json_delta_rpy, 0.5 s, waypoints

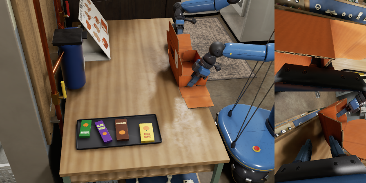R 548 -225 840, 12 83 -54, 7 54 84, 51. L 561 105 802, 48 0 -88, 1 100 0, 7. Base. Camera 992 1335 1822, -10 -76 -65, -99 12 1

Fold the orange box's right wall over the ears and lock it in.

{"right": {"position": {"x": 8.3, "y": 77.8, "z": 28.6}, "rotation": {"roll": -2.4, "pitch": -1.7, "yaw": 2.6}}, "left": {"position": {"x": -3.6, "y": 1.6, "z": -13.6}, "rotation": {"roll": 0.0, "pitch": 0.1, "yaw": -0.1}, "grip": 0.00}, "base": {"forward": 0.1, "left": 0.0, "turn_left": 0.0}}
